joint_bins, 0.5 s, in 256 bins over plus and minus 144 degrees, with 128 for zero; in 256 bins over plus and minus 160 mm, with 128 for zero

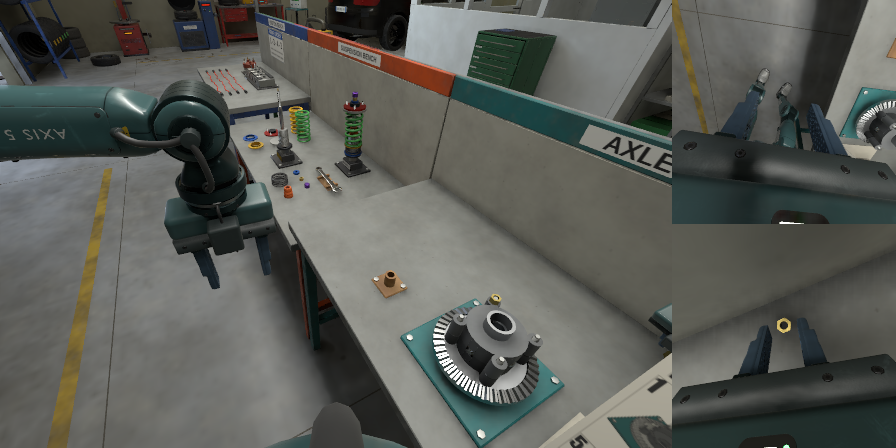R joints 73 68 -121 56 -104 37 -98, 413 -697 35, 14 -45 -88, -96 -30 0, 32. L joints 110 40 -102 117 -76 85 -85, 386 133 310, 0 0 -100, 36 -93 0, 58. Torso joints 503. Base. Camera 114 0 621, 77 0 -64, 0 -100 0

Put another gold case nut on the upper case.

123 123 130 119 134 128 128 0 128 128 128 128 128 128 128 135 128 128 128 128
